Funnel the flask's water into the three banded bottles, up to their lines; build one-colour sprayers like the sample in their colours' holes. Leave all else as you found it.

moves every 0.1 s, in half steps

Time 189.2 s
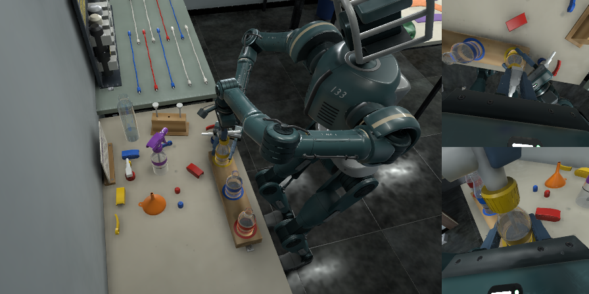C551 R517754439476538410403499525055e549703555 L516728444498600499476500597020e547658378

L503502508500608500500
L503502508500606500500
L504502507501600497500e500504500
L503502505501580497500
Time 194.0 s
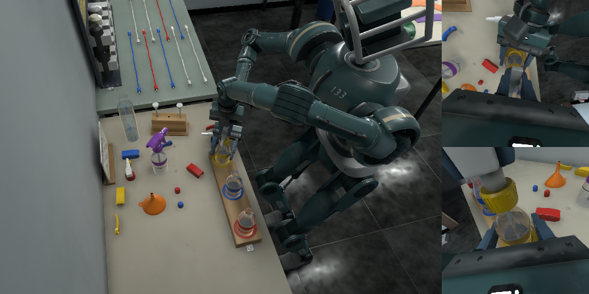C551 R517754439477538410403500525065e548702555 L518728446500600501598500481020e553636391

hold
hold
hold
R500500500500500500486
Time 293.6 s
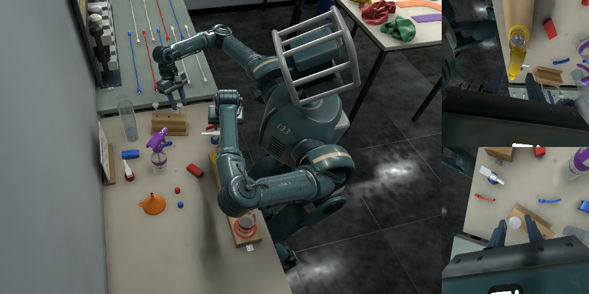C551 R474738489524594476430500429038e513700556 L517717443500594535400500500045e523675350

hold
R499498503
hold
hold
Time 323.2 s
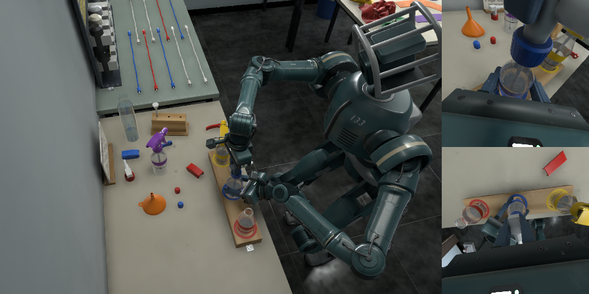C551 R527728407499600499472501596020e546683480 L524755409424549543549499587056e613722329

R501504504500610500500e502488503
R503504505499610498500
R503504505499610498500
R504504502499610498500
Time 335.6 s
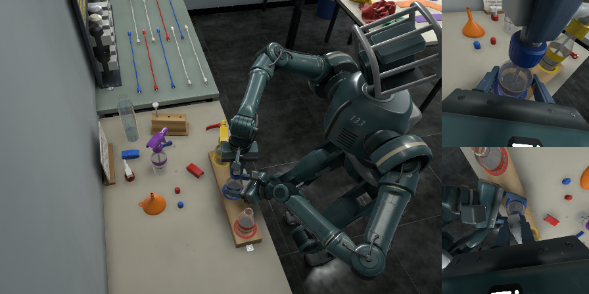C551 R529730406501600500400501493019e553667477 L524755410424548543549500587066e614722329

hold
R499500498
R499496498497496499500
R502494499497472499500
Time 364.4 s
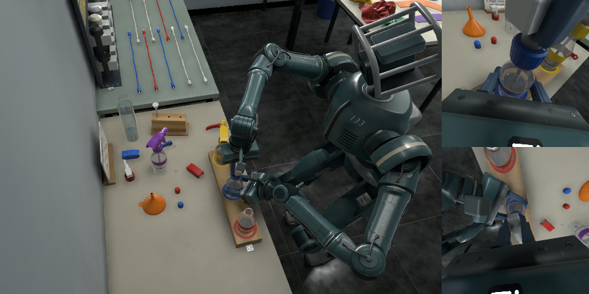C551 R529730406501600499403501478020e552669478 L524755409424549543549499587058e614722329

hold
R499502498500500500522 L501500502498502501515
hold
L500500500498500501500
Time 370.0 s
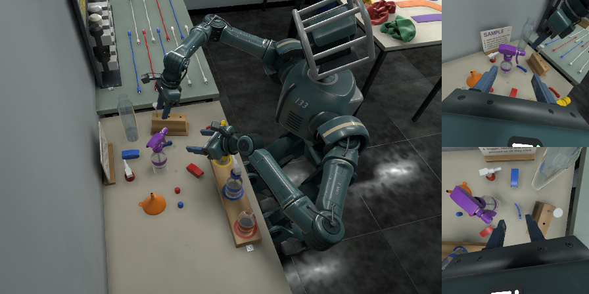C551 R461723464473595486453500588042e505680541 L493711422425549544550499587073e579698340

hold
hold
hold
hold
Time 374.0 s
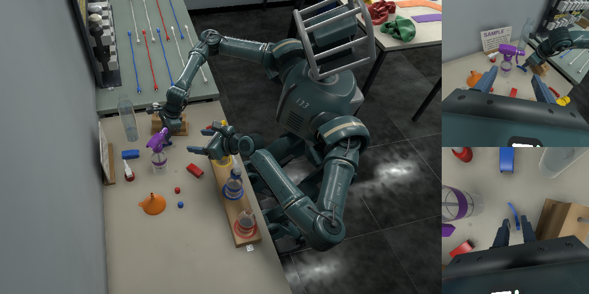C551 R460760465473595486453500588024e503698542 L493711422425549544550499587073e579698340

R499516498500498500500
R495534496500496500500
R495544496500496500500
R495544496
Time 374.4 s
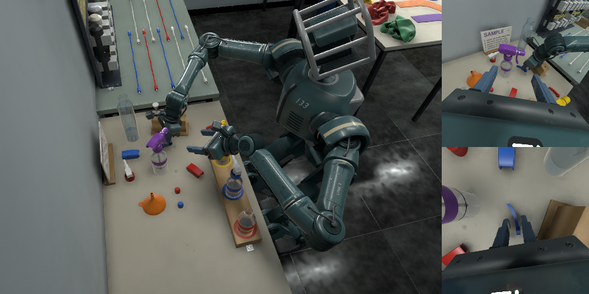C551 R459767464473595485451500587024e502701541 L493711422425549544550499587073e579698340

R496534498
R496524498
hold
R500504500
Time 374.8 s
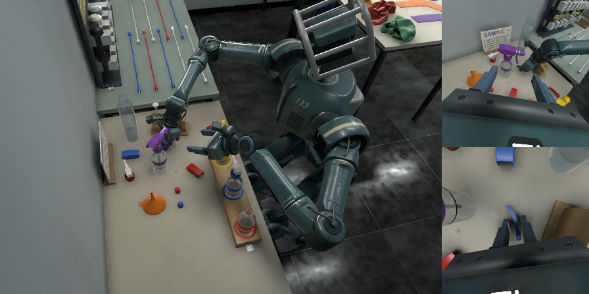C551 R459772463473595485451500587024e502703540 L493711422425549544550499587073e579698340

hold
hold
hold
hold
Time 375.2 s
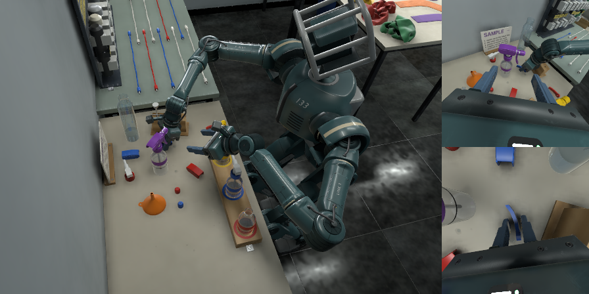C551 R458772463473595485451500587024e502703540 L493711422425549544550499587073e579698340

hold
hold
hold
R498502501500498500476
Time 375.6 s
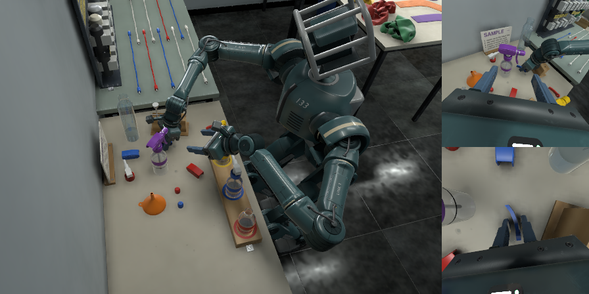C551 R458772463473595485451500587024e502703540 L493711422425549544550499587073e579698340

hold
R499502503500500500500
hold
R500502500
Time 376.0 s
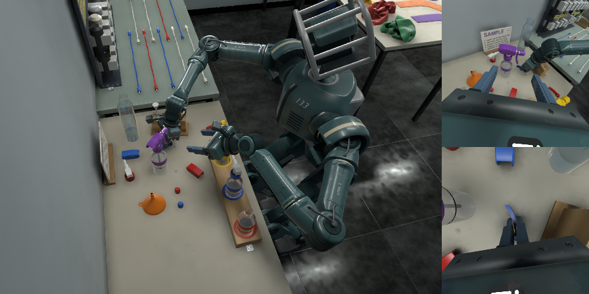C551 R458772464473595484450500587006e502703540 L493711422425549544550499587073e579698340

hold
hold
hold
hold
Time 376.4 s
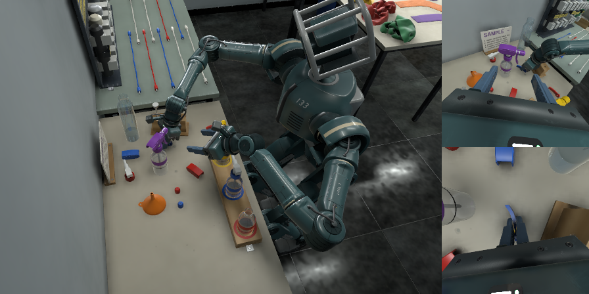C551 R458772464473595484450500587006e502703540 L493711422425549544550499587073e579698340

hold
R500498500 L500500500502500499468
R500484500 L505502497506494491500
R499468498e499476503 L513502494511488481500
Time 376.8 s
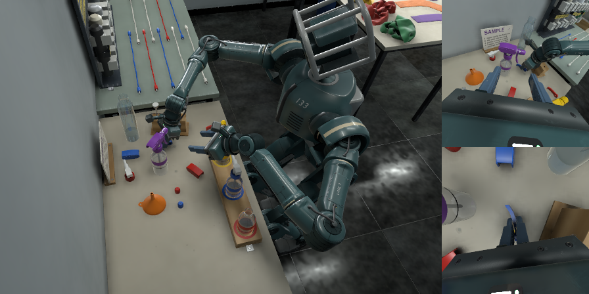C551 R458769464473595485450500587006e502703540 L494711422426551543547494588056e579698340

R501458497 L524504489520474462500
R502460499 L532506483529462447500
R500476500 L538508482534452439500
L543508481534446436500
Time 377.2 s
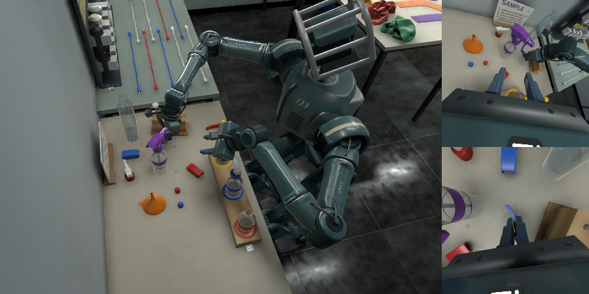C551 R459763464473595485450500587006e502698541 L501712418437569536511462592041e578695340

L544508480530440437500e490470507
R500500500 L543506478527436439500e488466511
L544506480522432442500
L544506480518428445500
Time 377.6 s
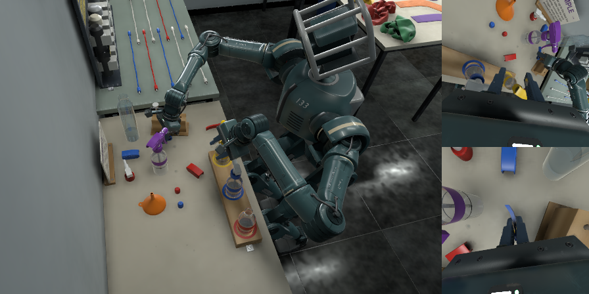C551 R459763464473595485450500587006e502698541 L511713414457587525450454573041e576689342

L543506478513424448500
L543510478510422450500
L543514478505420453500e487474513
L543518481500420457500e487474513
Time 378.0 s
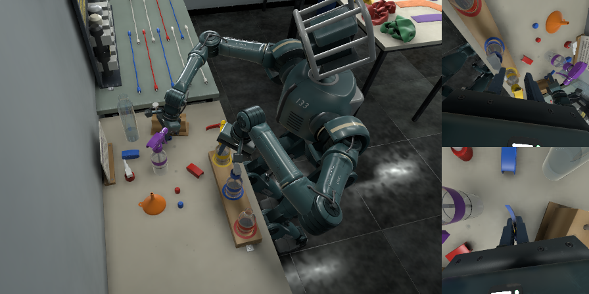C551 R459763464473595485450500587006e502698541 L521716409479597512407477527041e573684344

L538520482495422460500e486476514
L535520484491428465500
L527514487491444475500
L516508492493464486500
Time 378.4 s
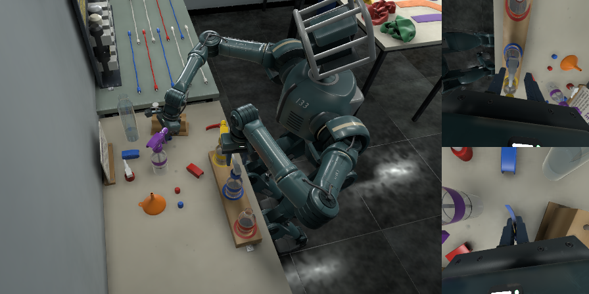C551 R458763464473595485450500587006e502698541 L527719406499600501402499482041e571680347

L507504496497484495500
L502502499499496498500
hold
hold
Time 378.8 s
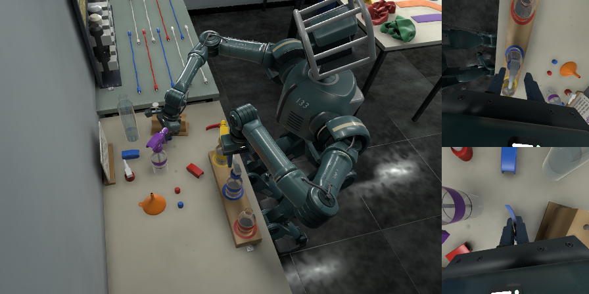C551 R459763464473595485450500587006e502698541 L528719406500600500403500478041e570680347

hold
hold
hold
L503500501
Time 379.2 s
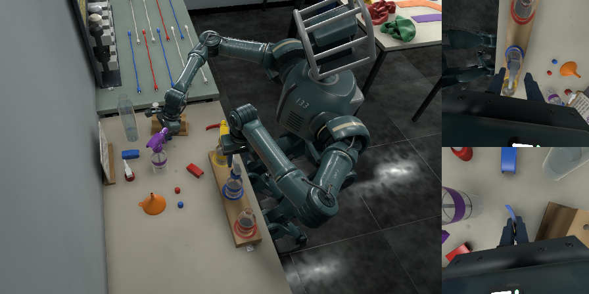C551 R459763464473595485450500587006e502698541 L528719406500600500403500478041e570680347

hold
hold
hold
hold
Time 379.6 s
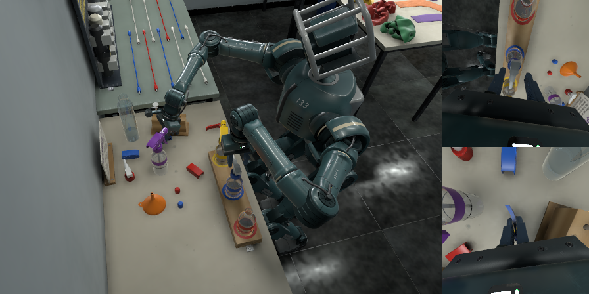C551 R459763464473595485450500587006e502698541 L528719406500600500402500478041e570680347

hold
hold
hold
L502514499500496500500
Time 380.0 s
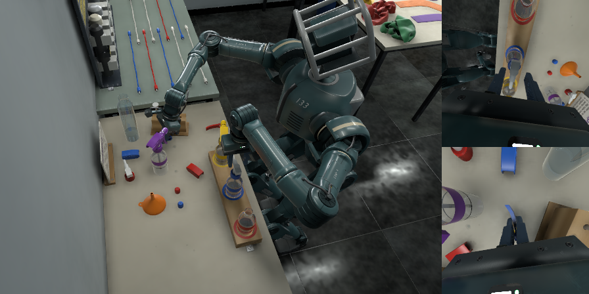C551 R459763464473595485450500587006e502698541 L528720406500600500403500478041e570680347

L503530498501494502500
L503538498
L502536499500498500500
L500528500
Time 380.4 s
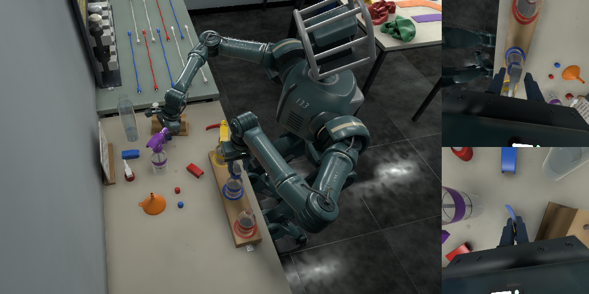C551 R459763464473595485450500587006e502698541 L529726406500600500403500475041e571683346

L500518500
L500510500
hold
hold
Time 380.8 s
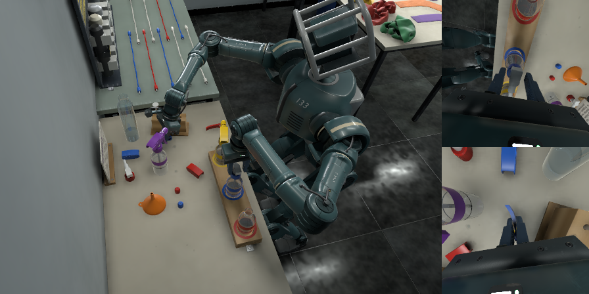C551 R459763464473595485450500587006e502698541 L529729406500600500403500475041e571684345

hold
hold
L500498500500500500460
hold
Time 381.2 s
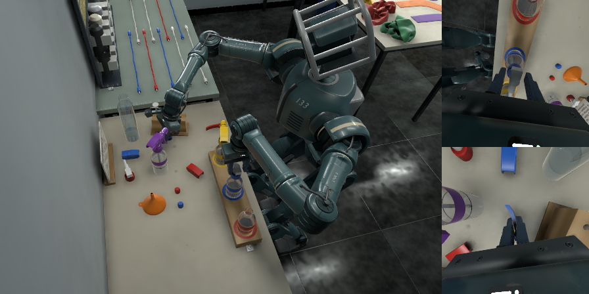C551 R459763464473595485450500587006e502698541 L529729406500600500403500475040e571684345

hold
hold
hold
hold
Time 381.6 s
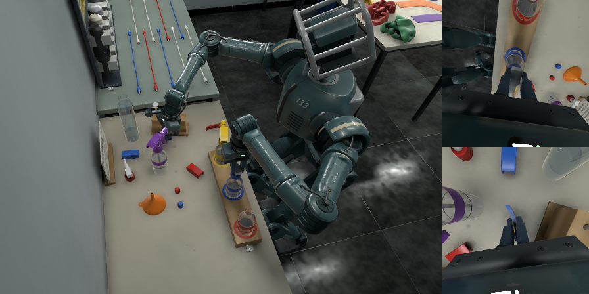C551 R459763464473595485450500587006e502698541 L529729406500600500403500475020e571684345

hold
hold
hold
hold
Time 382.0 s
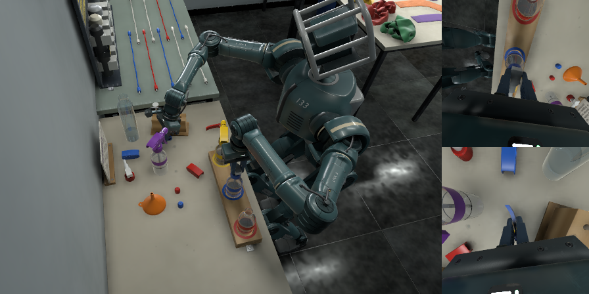C551 R459763464473595485450500587006e502698541 L529729406500600500403500475020e571684345

hold
hold
hold
hold
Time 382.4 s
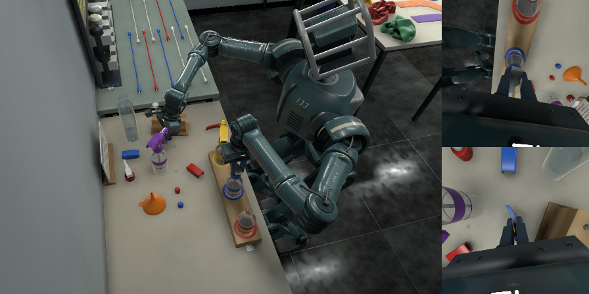C551 R459763464473595485450500587006e502698541 L529729406500600500403500475020e571684345

hold
hold
hold
hold
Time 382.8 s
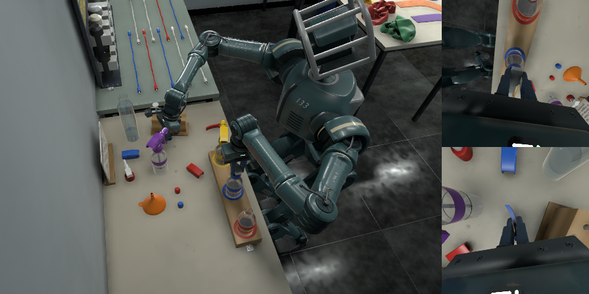C551 R459763464473595485450500587006e502698541 L529729406500600500403500475020e571684345

hold
hold
hold
hold
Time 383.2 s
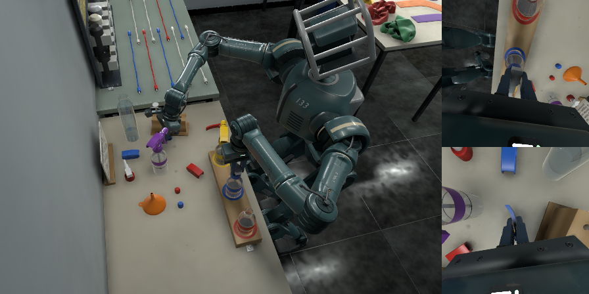C551 R459763464473595485450500587006e502698541 L529729406500600500403500475020e571684345

hold
hold
hold
hold
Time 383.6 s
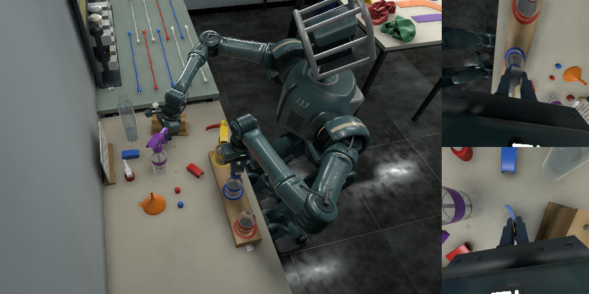C551 R459763464473595485450500587006e502698541 L529729406500600500403500475020e571684345

hold
hold
R500482500497504495500 L500500500500488500500
R501460497493508490500 L501500502500472500500
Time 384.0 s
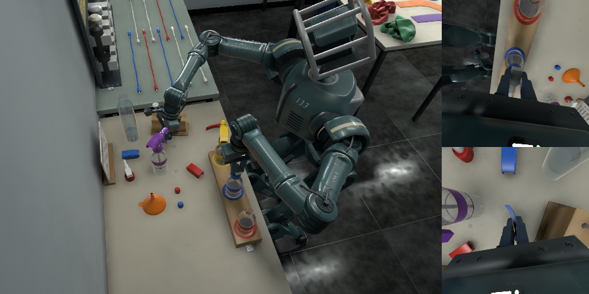C551 R459760463475595484452503588006e502698541 L529729406500600500405500469020e571684345

R501424497489514483500 L504500502500446500500
R502396496484520477500 L504500502500424500500e506488498
R502378496482522473500 L504500502500410500500
R504374492481524472500 L505500504502404499500
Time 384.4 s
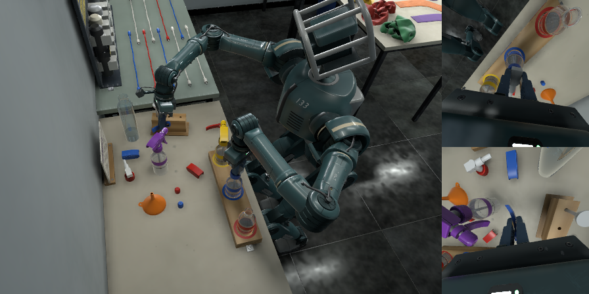C551 R459738463489596475467520592006e503691541 L530729407500600500437500422020e572682346

R509380484479524468500 L503500505500402500500
R521394474479522466500 L503500505500402500500e502482503
R543424449482518462500 L502500506502402499500
R564454423481514457500 L500500507502402499500
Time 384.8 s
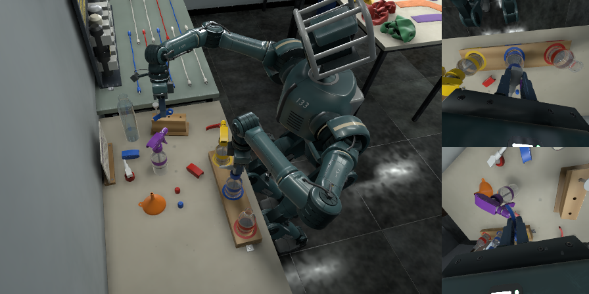C551 R464719457506593464487537592006e503685537 L530729408500600500495500400020e572679346

R579476406481512453500 L499502506500402500500
R586486399481512450500 L499502506500402500500e500482507
R590488394481512450500 L499500506500406500500
R590490394482512452500e494526456 L496500505502414499500
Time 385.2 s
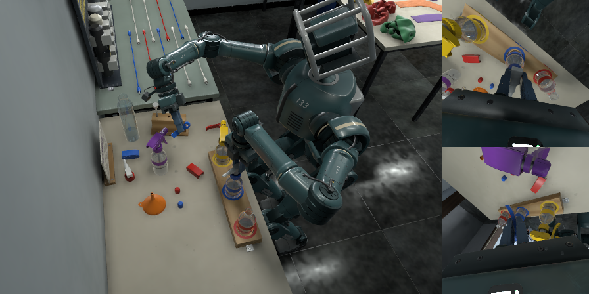C551 R482715436534580451511549587006e501690526 L530729409500600499562500421020e572676348

R583500397487512456500e498526453 L498502504502436499500
R574516398493514461500 L499502503500458500500
R563540400503516469500 L500502500500480500500
R554556401511516476500
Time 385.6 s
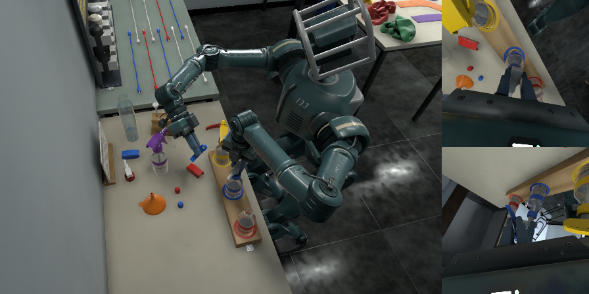C551 R500720412551565443536544582006e501696514 L529729409500600500585500447020e571674348

R551568403516518480500
R547568408516516480500 L500502500
R545556424512510471500
R547542444507504460500
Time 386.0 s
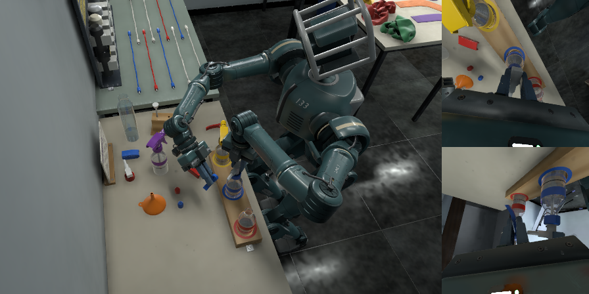C551 R511732394559560445550526582006e504703496 L529729409500600500585500447020e571674348

R545522470500498450500
R538506489495494446500
R528498498493494454500
R519498499494494470500
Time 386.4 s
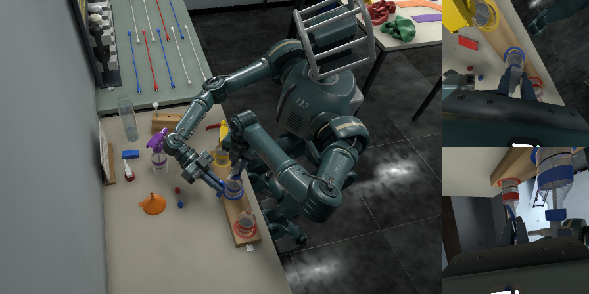C551 R518734392577534447553510584006e509714489 L529729409500600500585500447020e571674348

R507498500497496485500
hold
hold
hold
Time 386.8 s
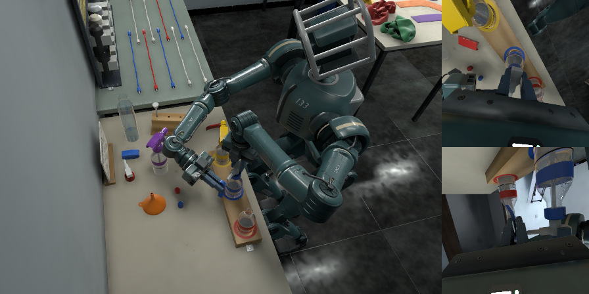C551 R519733391579530448553508585006e510716487 L529729409500600500585500447020e571675348

hold
hold
hold
hold
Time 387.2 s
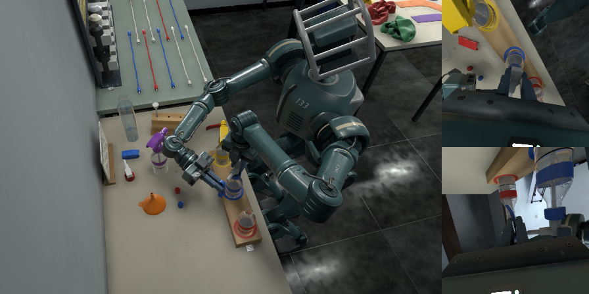C551 R519733391579531448553508585006e510716487 L529729409500600500585500447020e571675348

hold
hold
hold
hold
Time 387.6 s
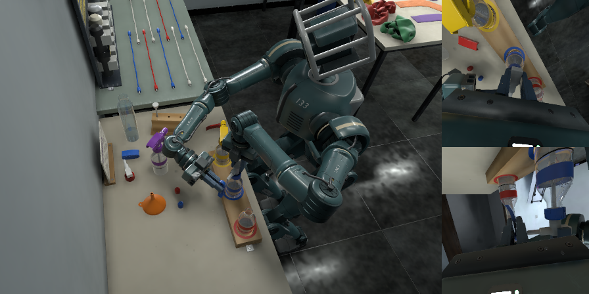C551 R519733391579531447553508585006e510716487 L529729409500600500585500447020e571675348

hold
hold
hold
R504500502498500501500
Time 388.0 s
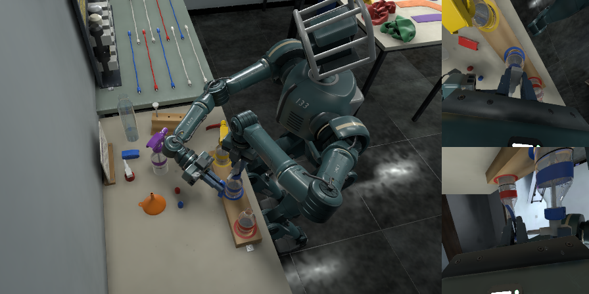C551 R519733392579531447553509585006e510716487 L529729409500600500585500447020e571675348

R507502503498500504500
R511502505496500505500
R514500507496500505500
R515500512498500504500
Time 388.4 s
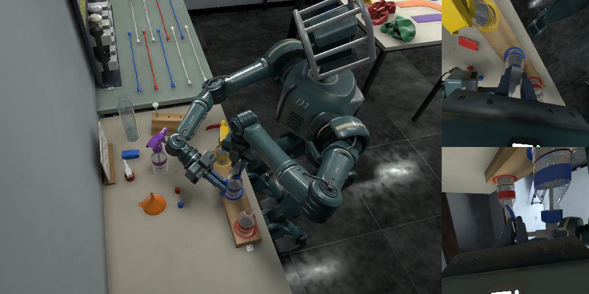C551 R521733393578532446553513584006e509717491 L529729409500600500585500447020e571675348

R513500513498500504500e489498527
R511502517
R512500518
R512500518
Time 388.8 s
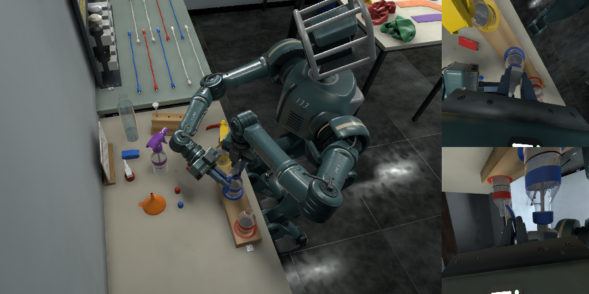C551 R524734397578533446552514584006e506717497 L529729409500600500585500447020e571675348

R511500517
R508500512
R506500508
hold
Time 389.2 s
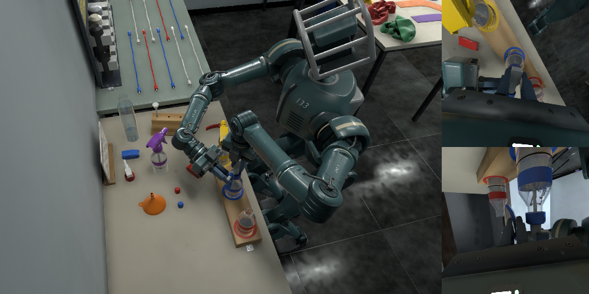C551 R526733399578533446552514584006e505718500 L529729409500600500585500447020e571675348

hold
hold
hold
hold
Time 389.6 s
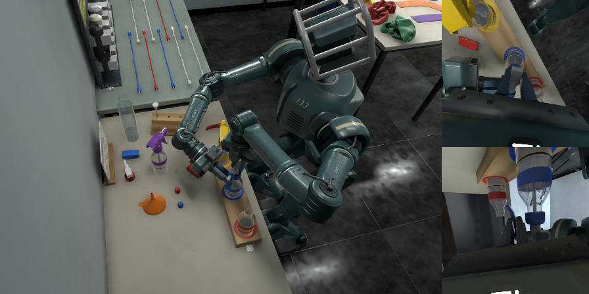C551 R525734399578533446552514584006e505718501 L529729409500600500585500447020e571675348

hold
hold
hold
L499500498
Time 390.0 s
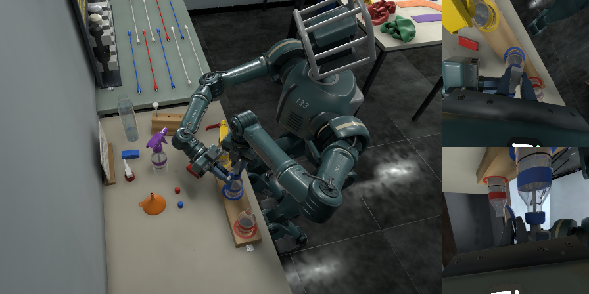C551 R525734399578533446552514584006e505718501 L529729409500600500585500447020e571675348

R502500503500498500500 L499500496498500501500
R506500508498496501500 L496500491497500502500
R508500512497494502500 L494500487493500504500
R510500515495492503500 L491500482492498506500
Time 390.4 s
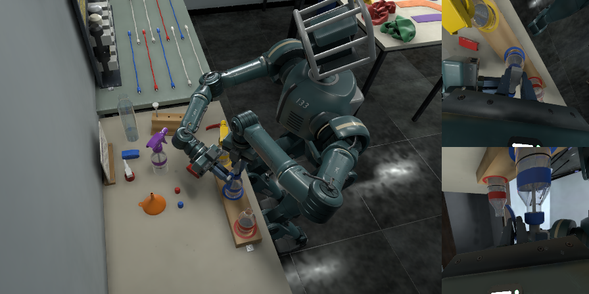C551 R526733399578533446552515584006e505718501 L529729409499600500584500446020e572675348

R512500518495490503500 L488500479491498504500
R512502518 L490500478491498504500
L490500478
L491500479
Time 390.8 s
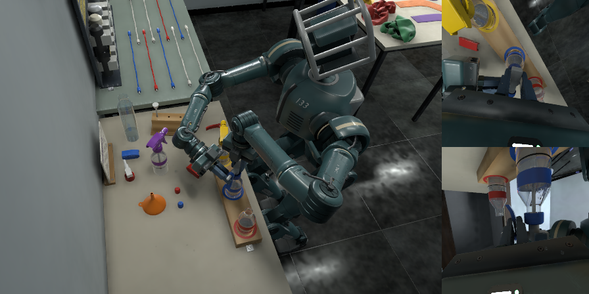C551 R526733400577533445552517584006e505718502 L529729409499600500584500445020e572675348

R510502515500490500500 L492500481
R508502512502494499500 L493500486494496502500
R504502507503496498500 L496500491496496501500
R502502503503498498500 L499500496497496499500
